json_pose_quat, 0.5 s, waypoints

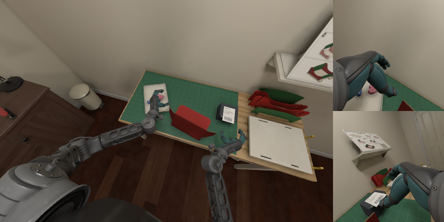R 530 -210 168, 90 15 -42, 30 -89 33, 72, tips 15 4 124, 23 90 125, 6 90 125, -10 40 66. L 565 219 168, 86 -30 -42, -46 -82 -34, 72, tips 15 -3 124, 24 -90 125, 7 -90 125, -10 -40 66. Base. Camera 216 28 771, 39 20 -90, 46 -89 0
{"right": {"position": [0.530, -0.210, 0.168], "rotation": [0.057, 0.812, 0.225, 0.536], "gripper": 0.072, "thumb": [0.015, 0.004, 0.124], "index": [0.023, 0.090, 0.125], "middle": [0.006, 0.090, 0.125], "ring": [-0.010, 0.040, 0.066]}, "left": {"position": [0.565, 0.219, 0.168], "rotation": [0.011, -0.788, 0.297, -0.540], "gripper": 0.072, "thumb": [0.015, -0.003, 0.124], "index": [0.024, -0.090, 0.125], "middle": [0.007, -0.090, 0.125], "ring": [-0.010, -0.040, 0.066]}, "base": [0.000, 0.000, 0.000]}

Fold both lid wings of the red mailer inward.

{"right": {"position": [0.442, -0.160, 0.180], "rotation": [0.034, 0.795, 0.205, 0.570], "ring": [-0.010, 0.041, 0.066]}, "left": {"position": [0.470, 0.186, 0.182], "rotation": [-0.016, -0.770, 0.278, -0.574]}}
